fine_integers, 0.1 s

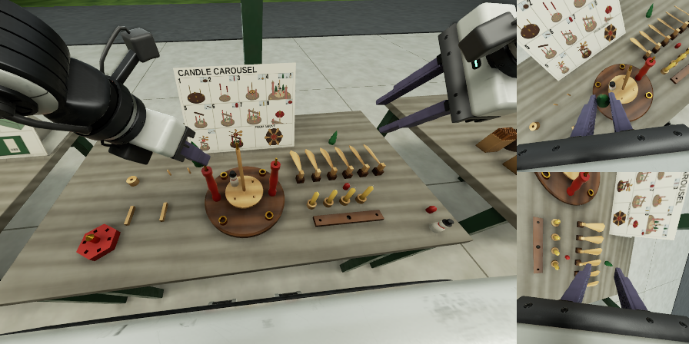R 436 -306 293, 55 6 -83, 83 -2 55, 50. L 415 100 229, 44 -24 -87, -49 -87 -1, 27. Base. Head -6 52. Camera 145 -7 500, 62 -6 -78, -10 -100 0
43593,-30646,29322,19108,19069,6355,4983,41462,9956,22918,28291,-7411,7542,2650,0,0,0,-981,8997

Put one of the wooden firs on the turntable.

43606,-30647,29343,19104,19074,6373,4983,40526,5536,21016,28209,-7399,7537,14,-1,-1,-4,-977,8997
